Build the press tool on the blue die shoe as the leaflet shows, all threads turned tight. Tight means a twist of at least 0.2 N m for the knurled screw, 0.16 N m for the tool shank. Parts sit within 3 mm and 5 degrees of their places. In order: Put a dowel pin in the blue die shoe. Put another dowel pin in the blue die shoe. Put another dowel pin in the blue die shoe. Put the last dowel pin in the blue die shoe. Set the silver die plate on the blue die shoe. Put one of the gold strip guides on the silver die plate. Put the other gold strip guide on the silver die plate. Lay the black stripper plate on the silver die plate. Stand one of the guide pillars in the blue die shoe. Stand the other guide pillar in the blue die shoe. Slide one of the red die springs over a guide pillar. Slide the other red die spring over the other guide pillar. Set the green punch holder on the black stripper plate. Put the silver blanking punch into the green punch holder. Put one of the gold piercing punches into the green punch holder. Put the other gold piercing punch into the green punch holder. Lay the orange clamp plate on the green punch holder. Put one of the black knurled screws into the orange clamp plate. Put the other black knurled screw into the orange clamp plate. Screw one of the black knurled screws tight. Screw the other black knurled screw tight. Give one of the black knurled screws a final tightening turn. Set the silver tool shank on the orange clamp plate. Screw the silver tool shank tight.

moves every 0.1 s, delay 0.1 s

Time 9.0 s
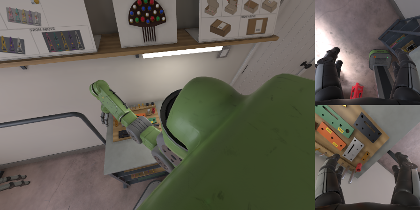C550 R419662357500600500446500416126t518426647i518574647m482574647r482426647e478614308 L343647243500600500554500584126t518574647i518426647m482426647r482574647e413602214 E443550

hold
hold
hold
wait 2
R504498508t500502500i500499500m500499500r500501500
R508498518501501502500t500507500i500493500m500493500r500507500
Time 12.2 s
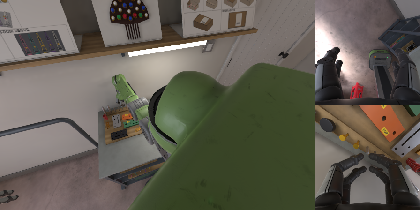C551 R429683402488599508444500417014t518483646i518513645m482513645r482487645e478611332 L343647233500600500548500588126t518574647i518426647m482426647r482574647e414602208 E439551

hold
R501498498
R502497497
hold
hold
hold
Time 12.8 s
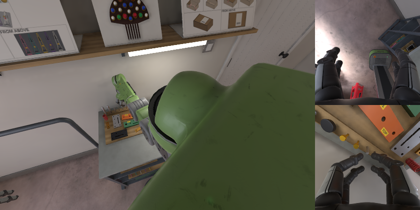C551 R429682402488599508444500417017t518483646i518516646m482516646r482484646e478611332 L343647233500600500548500588126t518574647i518426647m482426647r482574647e414602208 E439551

R501505499
R501510498
R501512498
R500511499501500501500
R501506499
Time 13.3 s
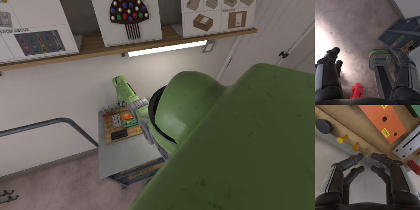C551 R429686402488599508444500417017t518483646i518516646m482516646r482484646e478612332 L343647233500600500548500588126t518574647i518426647m482426647r482574647e414602208 E439551

R501502498
hold
R501499498t500502500i500498500m500498500r500502500
Rt500505500i500496500m500496500r500504500
hold
Rt500504500i500496500m500496500r500504500
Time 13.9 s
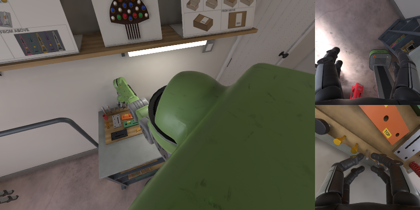C551 R429688402487599508444500417014t518485646i518515646m482515646r482485646e478612332 L343647233500600500548500588126t518574647i518426647m482426647r482574647e414602208 E439551

Rt500504500i500496500m500496500r500504500
Rt500504500i500496500m500496500r500504500
Rt500504500i500496500m500496500r500504500
Rt500499500i500501500m500495500r500505500
Rt500499500
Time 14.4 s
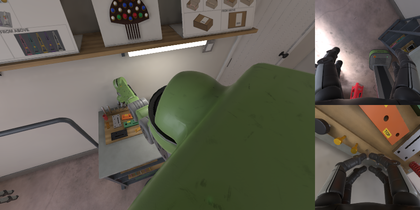C551 R429688402487599508444500417004t518491647i518511647m482509646r482491646e478612332 L343647233500600500548500588126t518574647i518426647m482426647r482574647e414602208 E439551

Rt500503499i500496499m500498499r500502499
Rt500508497i500490496m500494496r500506496
Ri500491497
Ri500491497m500494497r500506497
R501497499
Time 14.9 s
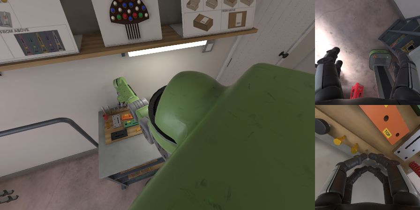C551 R429688402487599508444500417002t518492646i518510646m482506645r482494645e478612332 L343647233500600500548500588126t518574647i518426647m482426647r482574647e414602208 E439551

R501495499
R501491499m500494498r500506498
R501488498
R501486498
R501487498
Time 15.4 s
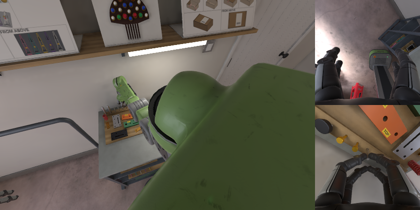C551 R429685402487599509444500417002t518492646i518510647m482506646r482494646e478612332 L343647233500600500548500588126t518574647i518426647m482426647r482574647e414602208 E439551

R501492499
R500496499
hold
hold
Ri500494497m500493497r500507497
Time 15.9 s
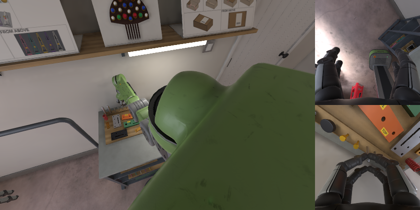C551 R429682402487599509444500417000t518494645i518507646m482506646r482494646e479612331 L343647233500600500548500588126t518574647i518426647m482426647r482574647e414602208 E439551

Rt500505498i500493496m500492496r500508496
Ri500492496m500491496r500509496
hold
Rt500505498
hold
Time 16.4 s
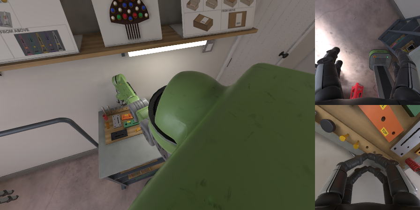C551 R429682402487599508444500417000t518495645i518506645m482506645r482494645e479612331 L343647233500600500548500588126t518574647i518426647m482426647r482574647e414602208 E439551

Rt500502500i500497500m500496499r500504499
Rt500501500i500499500m500498499r500502499
Ri500498499
Rm500497499r500503499
Rt500502499
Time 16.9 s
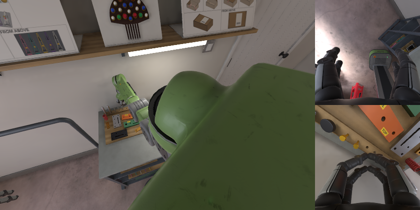C551 R429682402487599508444500417000t518494646i518507646m482507646r482493646e479612331 L343647233500600500548500588126t518574647i518426647m482426647r482574647e414602208 E439551

Ri500497499
hold
hold
hold
R504488499r500504498
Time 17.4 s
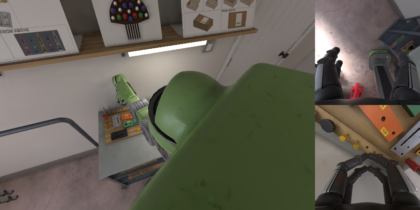C551 R429682402487599508444500417000t518494646i518508646m482507646r482493646e479612331 L343647233500600500548500588126t518574647i518426647m482426647r482574647e414602208 E439551

R508478500500501500500t500502499m500496498
R508482501
hold
Ri500496499
hold
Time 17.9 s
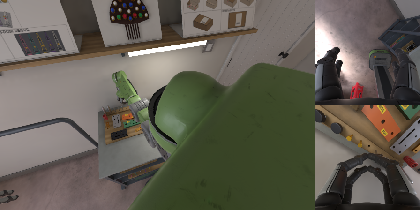C551 R431676403487599509444500417000t518494646i518508646m482506646r482494646e480612331 L343646233500600500548500588126t518574647i518426647m482426647r482574647e414602208 E439551

Rt500501500i500497499m500497499r500503499
Rt500494500i500504500m500505500r500495500
Rt500484501i500515501m500516501r500484501
Rt500479501i500520501m500521501r500479501
hold
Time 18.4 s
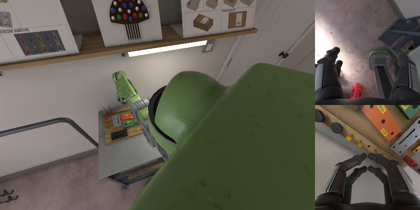C551 R431676402487599508444500417006t518489646i518511646m482510646r482490646e480612331 L343647233500600500548500588126t518574647i518426647m482426647r482574647e414602208 E439551

Rt500491500i500510500
hold
hold
hold
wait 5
R501495496500504500500t500501500
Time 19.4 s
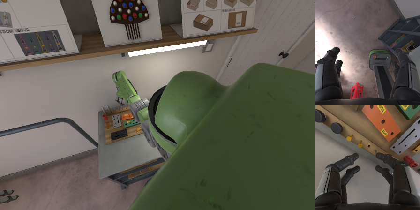C551 R431676402487599508444500417040t518472647i518528647m482528647r482472647e480612331 L343647233500600500548500588126t518574647i518426647m482426647r482574647e414602208 E439551

R502490494500508500500
R504485491500512500500
R504481488500516500500
R504480487500518500500
R504479487500518500500
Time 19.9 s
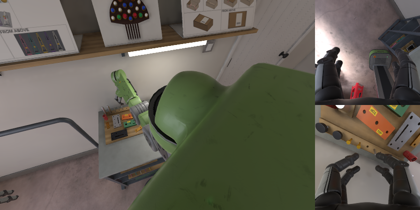C551 R432671399489599511430500428039t518473647i518528647m482528647r482472647e481614327 L343647233500600500548500588126t518574647i518426647m482426647r482574647e414602208 E439551

R504479487500518500500
R503480487500518500500
R503482489499517500500
R503484491499514500500
R502489494499509499500
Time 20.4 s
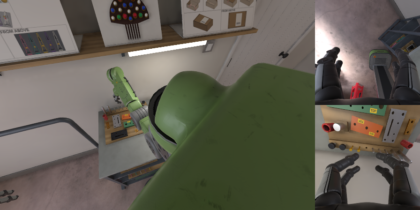C551 R434660394492599514411499455039t518473647i518528647m482528647r482472647e482616322 L343647233500600500548500588126t518574647i518426647m482426647r482574647e414602208 E439551

R502494496500505499500
R501497498
R501498498
hold
hold
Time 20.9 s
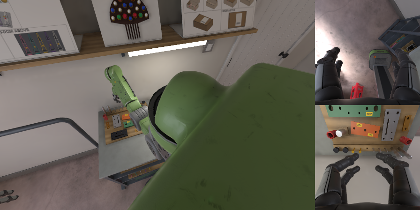C551 R435657392494599515407500463039t518473647i518528647m482528647r482472647e482615321 L343647233500600500548500588126t518574647i518426647m482426647r482574647e414602208 E439551

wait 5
R501499499500497500500
R501499499499492500500
R501499499499487500500
R500498499499484500500
R500499499499482500500
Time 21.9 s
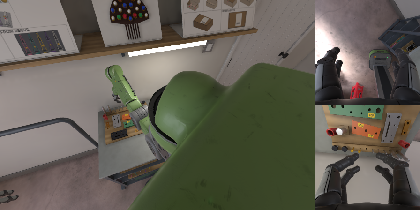C551 R435657392493599513412500453039t518473647i518528647m482528647r482472647e482615322 L343647233500600500548500588126t518574647i518426647m482426647r482574647e414602208 E439551

R500499500500481500500
R500498500500481499500
R500498499499481499500
R501498499499480499500
R501499499500481499500
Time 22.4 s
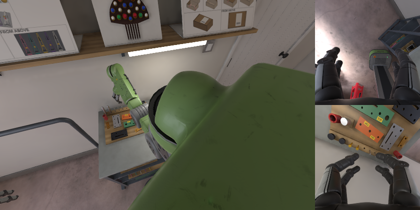C551 R434657392490599508433500426039t518473647i518528647m482528647r482472647e482612324 L343647233500600500548500588126t518574647i518426647m482426647r482574647e414602208 E439551

R501499499500481499500
R500499499499481500500
R500498500499481500500
R500498500500481499500
R500498499500481499500
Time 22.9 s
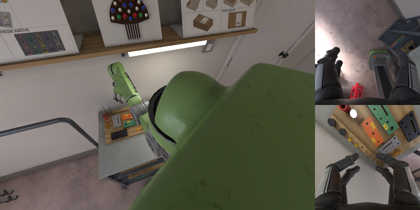C551 R434657392489599503463499407039t518473647i518528647m482528647r482472647e482610326 L343647233500600500548500588126t518574647i518426647m482426647r482574647e414602208 E439551

R500499498500481499500
R500499499500481499500
R500499499500481499500
R500499499500481499500
R500498499501481499500
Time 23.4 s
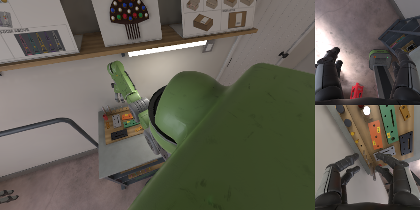C551 R434657392491600500495499400039t518473647i518528647m482528647r482472647e481606328 L343647233500600500548500588126t518574647i518426647m482426647r482574647e414602208 E439551

R500498499501481499500
R501499499500481499500
R500498499500481499500
R500498499501481499500
R500498499501481500500
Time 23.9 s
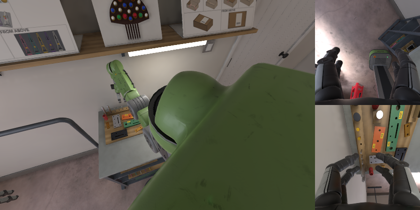C551 R433657392493600497534499406039t518473647i518528647m482528647r482472647e479603329 L343647233500600500548500588126t518574647i518426647m482426647r482574647e414602208 E439551

R500499499500481500500
R501499499501481499500
R500499499501481499500
R500499499501481499500
R500498499501481499500
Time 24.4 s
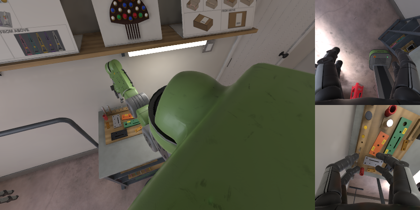C551 R433657392496600496565500424039t518473647i518528647m482528647r482472647e478600330 L343647233500600500548500588126t518574647i518426647m482426647r482574647e414602208 E439551

R501499498501481499500
R500498499501481500500
R500499499501481500500
R500498499501481500500
R500499498501481499500
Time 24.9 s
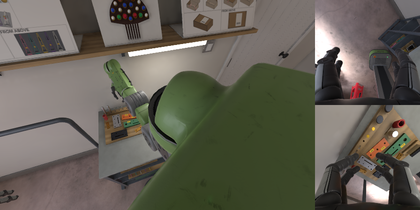C551 R433656392498600497588500452039t518473647i518528647m482528647r482472647e477598330 L343647233500600500548500588126t518574647i518426647m482426647r482574647e414602208 E439551

R500499498501481500500e497492500 Le498501501
R500498499501481500500
R501498499501481500500
R500499498501481500500
R500499499502481500500
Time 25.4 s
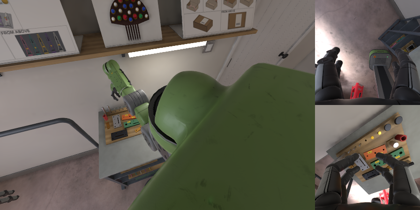C551 R432657392500600498599500486039t518473647i518528647m482528647r482472647e477596330 L343647233500600500548500588126t518574647i518426647m482426647r482574647e414603208 E439551

R501499499501483500500
R501499498501485500500e499504500
R500498499501490500500
R501499499500495500500
R501498499500498500500
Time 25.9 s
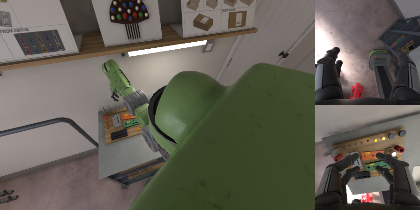C551 R432656392500600500599500515039t518473647i518528647m482528647r482472647e477596329 L343646233500600500548500588126t518574647i518426647m482426647r482574647e414602208 E439551

R501500498500499500500
hold
hold
hold
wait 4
R501496499500503500500t500506500i500494500m500494500r500506500
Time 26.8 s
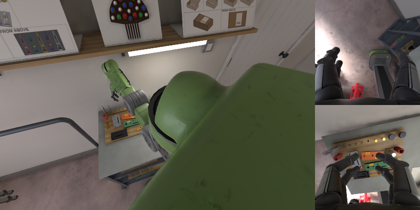C551 R432656392500600500599500517039t518473647i518528647m482528647r482472647e477595329 L343646233500600500548500588126t518574647i518426647m482426647r482574647e414602208 E439551

R501494498499507500500t500511500i500489500m500489500r500511500
R501495498499512500500t500504499i500494499m500494499r500506499
R502498498498516500500t500502500i500498500m500498500r500502500
R501499497497518500500t500503500i500496500m500496500r500504500
R501499497497518500500t500505499i500495499m500495499r500505499
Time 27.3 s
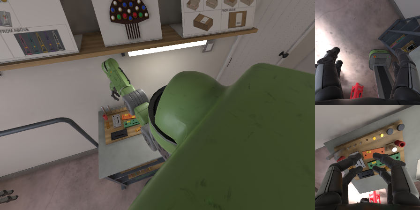C551 R432655392500600497600500497025t518479647i518521647m482521647r482479647e476595330 L343646233500600500548500588126t518574647i518426647m482426647r482574647e414602208 E439551

R501500497498518501500t500502500i500498500m500498500r500502500
R501501498498518501500t500502499i500497499m500497499r500503499
R501502497498518501500t500504499i500493498m500493498r500507498
R501501498498519501500t500501500i500498500m500498500r500502500
R501502498498519501500t500504499i500494498m500494498r500506498
